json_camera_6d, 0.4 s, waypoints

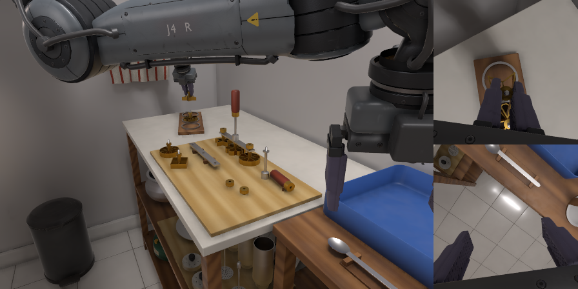R 184 60 313, 11 86 49, 96 4 -28, 94. L -129 -247 1332, 12 61 79, 97 10 -22, 17. Base. Camera 417, -3 -92 -38
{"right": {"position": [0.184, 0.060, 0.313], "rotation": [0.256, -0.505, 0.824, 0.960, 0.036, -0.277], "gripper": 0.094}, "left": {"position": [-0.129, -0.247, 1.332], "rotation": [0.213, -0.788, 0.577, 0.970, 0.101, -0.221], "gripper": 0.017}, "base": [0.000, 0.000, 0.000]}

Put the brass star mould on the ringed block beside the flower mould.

{"right": {"position": [0.184, 0.060, 0.313], "rotation": [0.256, -0.505, 0.824, 0.960, 0.036, -0.277], "gripper": 0.094}, "left": {"position": [-0.131, -0.213, 1.374], "rotation": [0.114, -0.821, 0.559, 0.988, 0.036, -0.148], "gripper": 0.000}, "base": [0.000, 0.000, 0.000]}
